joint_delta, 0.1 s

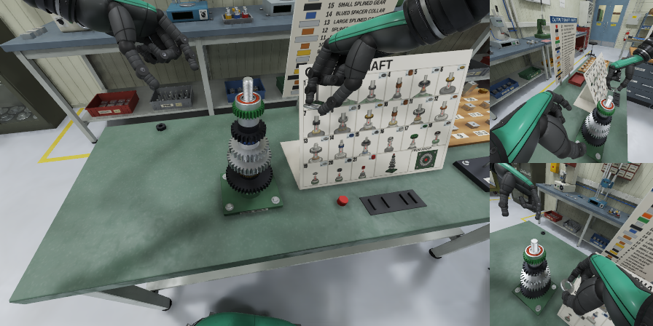R joints 108 58 -70 117 -84 69 -138, 486 -77 261, -16 31 -94, 89 45 0, 11, tips 16 29 123, 16 66 125, 6 45 63, -10 43 56, -22 42 51. L joints 87 63 -44 102 114 -77 24, 500 166 301, -31 -53 -79, -87 50 1, 47, tips 15 -4 124, 15 -89 125, 7 -44 75, -10 -40 66, -22 -39 59. Torso joints 155. Base. Camera 192 10 431, 66 9 -75, 11 -99 -3

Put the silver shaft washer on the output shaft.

R531404511439513525500489t500514496i502483495m500500500r500499500l501500500 L499500500500500501499499t500500500i500500500m500500500r500500500l500500500 B500500500
